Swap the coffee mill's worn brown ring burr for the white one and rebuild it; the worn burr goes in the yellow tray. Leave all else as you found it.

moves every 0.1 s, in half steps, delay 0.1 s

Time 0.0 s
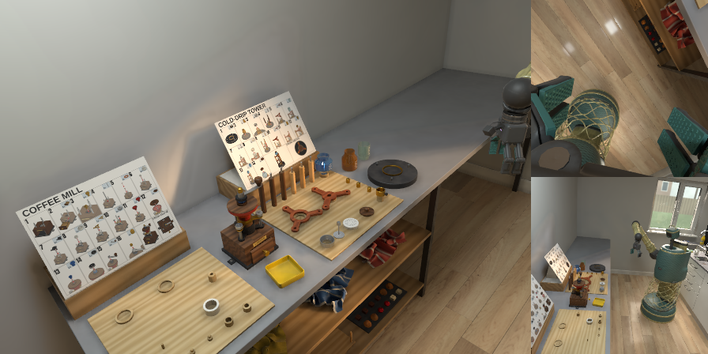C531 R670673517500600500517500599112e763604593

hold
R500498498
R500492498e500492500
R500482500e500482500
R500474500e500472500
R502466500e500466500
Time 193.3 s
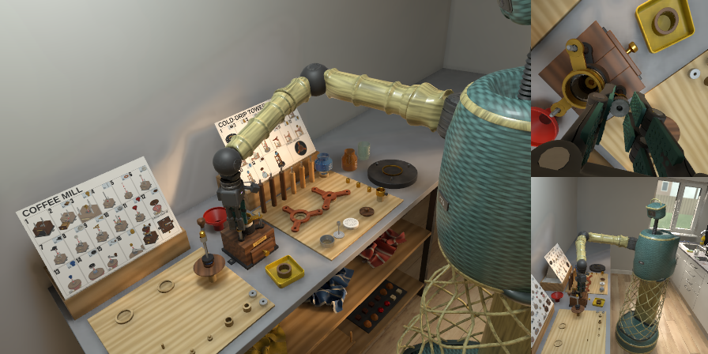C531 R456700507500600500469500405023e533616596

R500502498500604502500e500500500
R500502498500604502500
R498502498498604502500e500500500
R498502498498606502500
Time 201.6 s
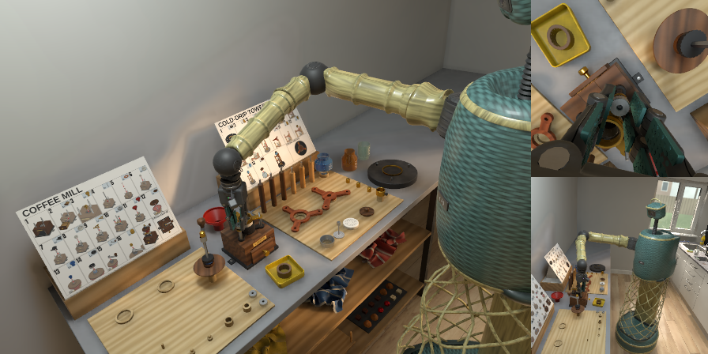C531 R456700507500600500405500530023e533614595

R500498498500604502500e500500500
R500498498500604502500
R498498498500604502500e500498500
R498498498498604502500
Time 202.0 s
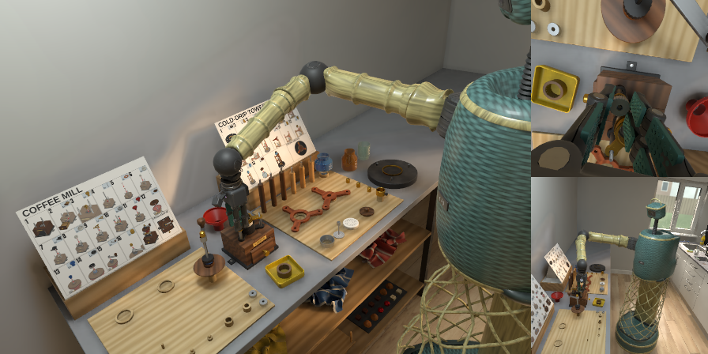C531 R457700507500600500453500588023e533613595

R498498498498604502500e502496502
R498498498500604502500
R498498498500604500500e498496496
R498498498500604502500
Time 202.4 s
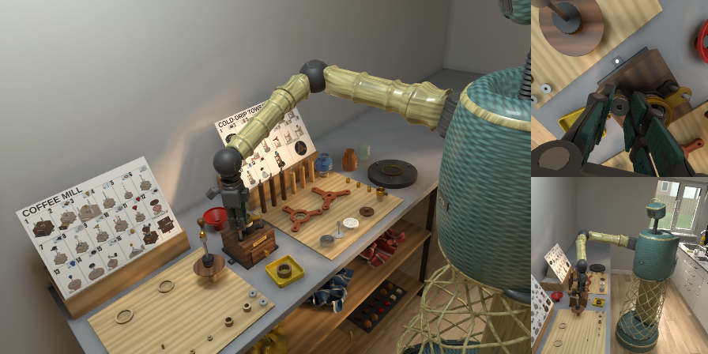C531 R457700507500600500528499596023e533612595

R498498500500604502500e500498500
R498498500500604502500
R500498500500604502500e502496502
R500498500500604502500
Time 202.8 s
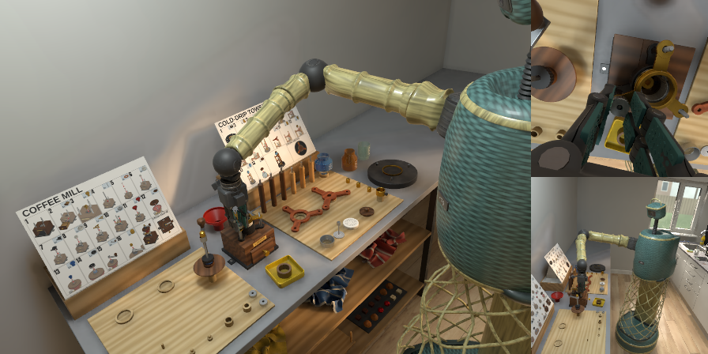C531 R456700507500600500587499549023e533611594

R500498500500604502500e500498500
R500498500500586502500
R500498500500544502500
hold
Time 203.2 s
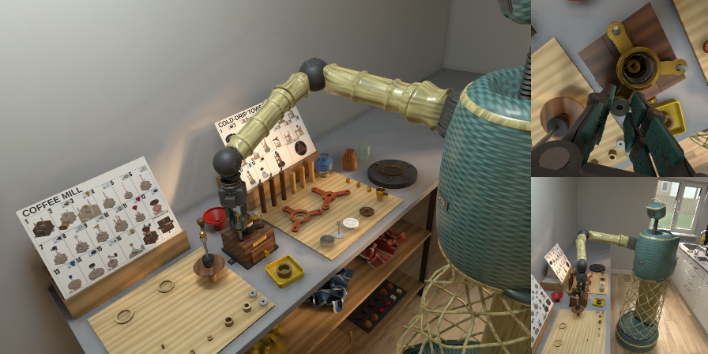C531 R456700507500600500599500485023e533610594

R500498500500500500500
hold
hold
R500498500500488500510
R500498500500472500508
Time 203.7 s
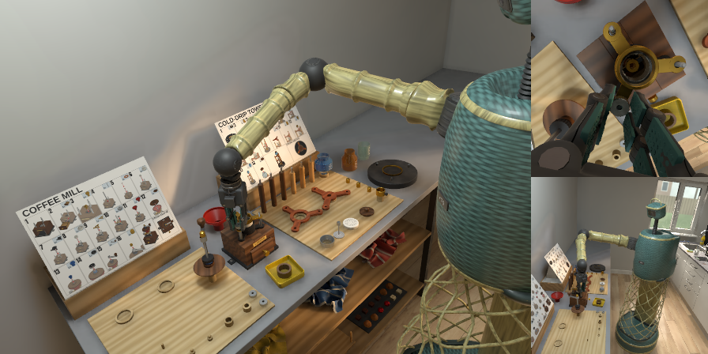C531 R456700507500600500599500484023e533610594

R500498500500442500500e502506504
R500500498500414500500
R500500498502400500500e500510502
R502498498502398500500
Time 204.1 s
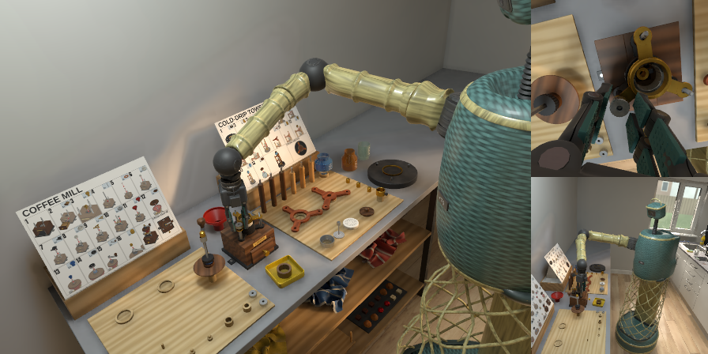C531 R456700507500600500594500533031e533611595

R502500500502398498500e502506504
R500498500500398498500
R500500500500398498500e502506504
R500498498500398500500
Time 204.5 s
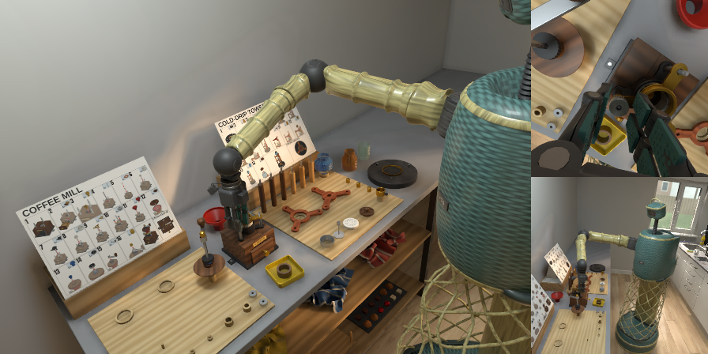C531 R456700507500600500546500589031e533612595

R500500498502398500500e498506498
R500498498502400500500
R502500498500400500500e502508504
R502498500500398498500
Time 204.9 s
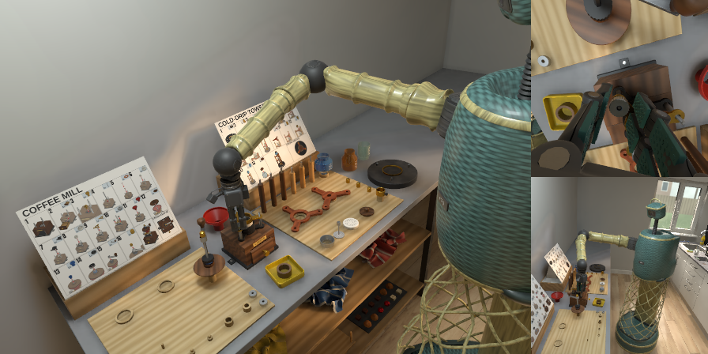C531 R456700507500600500472500596031e533612595

R502500500502398498500e502506504
R500498498502398500500
R500502498500398500500e502506504
R500498500500400500500e502508504
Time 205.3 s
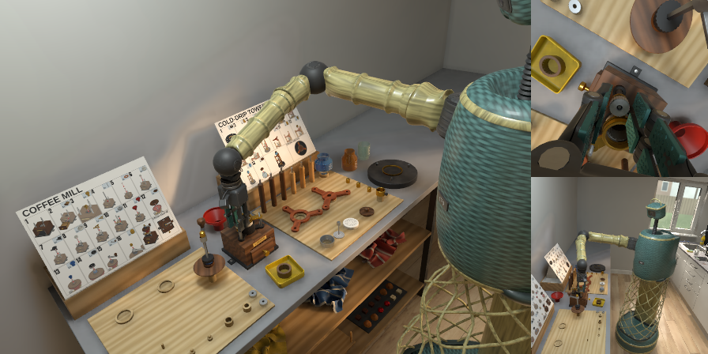C531 R456700507500600500413500550031e533613595

R502500500502400498500
R500498500502398500500e500500500
R500498498500398500500e502506504
R502500500500398498500
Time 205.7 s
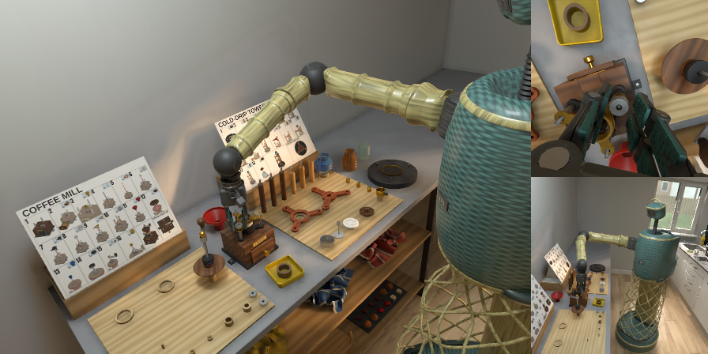C531 R456700507500600500403500476031e533614595

R500500500500398498500e500502500
R500500498500398500500e502508504
R500498498502400500500
R500498500502398500500e500500500
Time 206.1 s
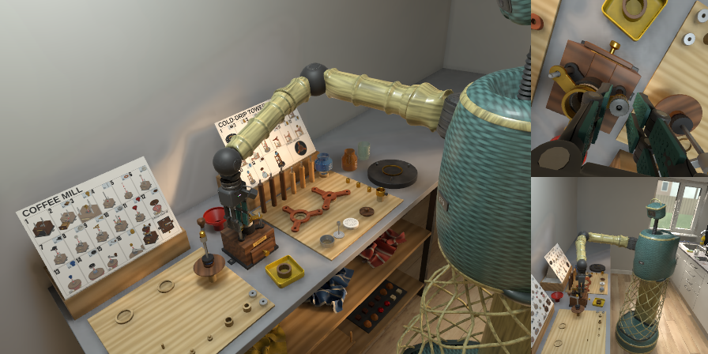C531 R456700507500600500446500416031e533615596

R500498498500398500500e502510504
R500500500500398498500
R500500500500398500500e500502500
R502500498500418500500
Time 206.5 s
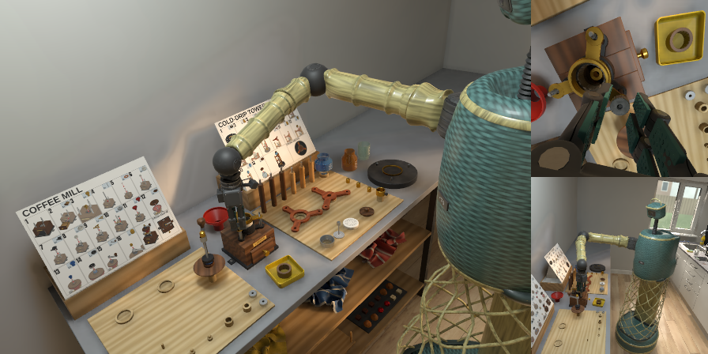C531 R456700507500600500519500402031e533616596

R502498498500458500500
R500498498500488500500
hold
hold
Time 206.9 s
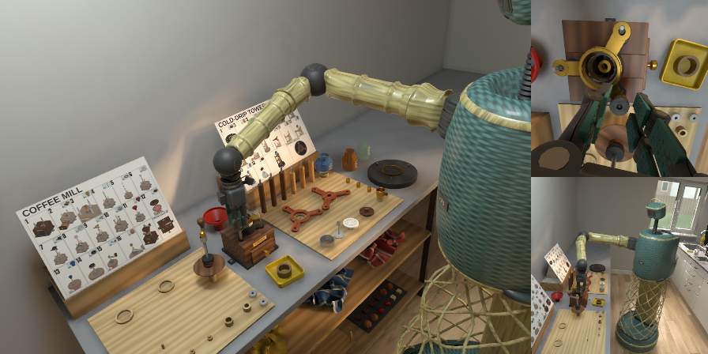C531 R456700507500600500546500411031e533616596

R500498500500500500489
hold
hold
hold
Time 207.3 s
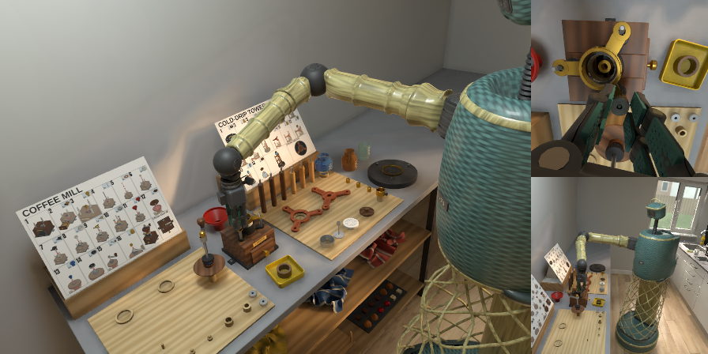C531 R456700507500600500546500411023e533616596

R500500500500520500500e498504498
R500500500500560500500
R500500500500592502500e500500500
R500500500500604502500
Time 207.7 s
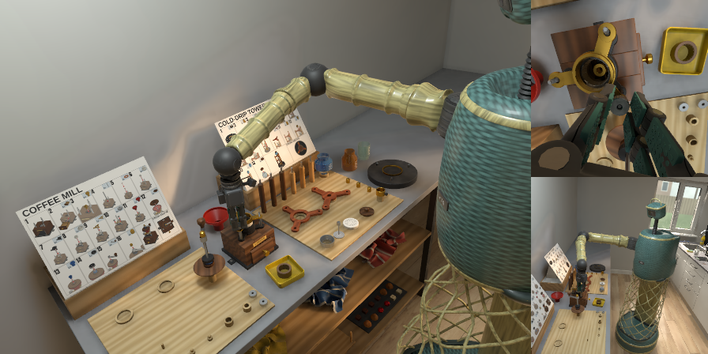C531 R456700507500600500519500402023e533615596

R500500500500604500500e500500500
R500500500500604500500
R500500498500604500500e500498500
R500500498500604502500
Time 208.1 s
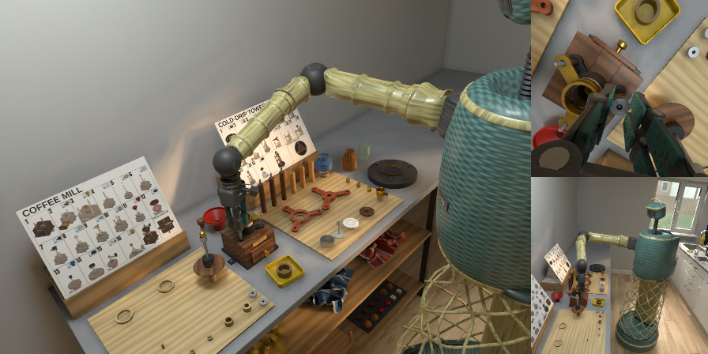C531 R456700507500600500444500417023e533615596

R500500498500604502500e500500500
R500500498500604502500
R500500498498604500500e500500500
R500500498498602502500
